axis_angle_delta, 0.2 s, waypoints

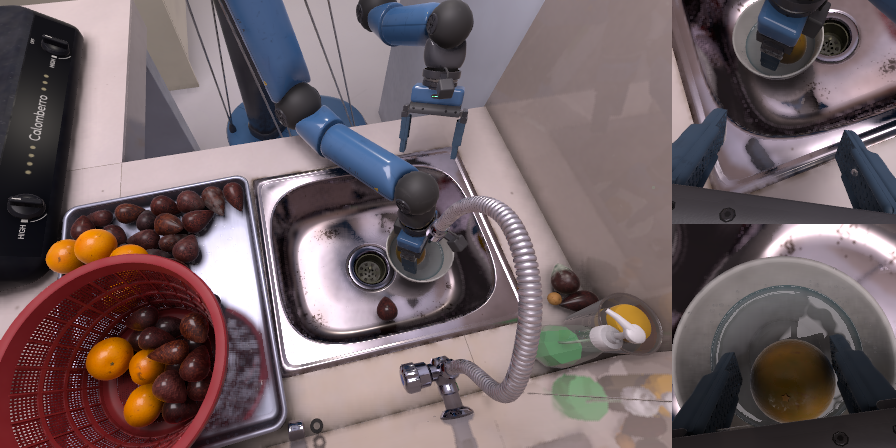R 609 -330 617, 27 2 -96, 5 -100 0, 76. L 517 -180 766, 30 -47 -83, -95 -25 -19, 94. Camera 577 -665 1332, -21 37 -91, 84 54 3

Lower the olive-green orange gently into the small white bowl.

right position: -0.5 0.0 3.0; rotation: -0.45 -0.53 -0.72 0.7
left position: 0.0 0.0 0.0
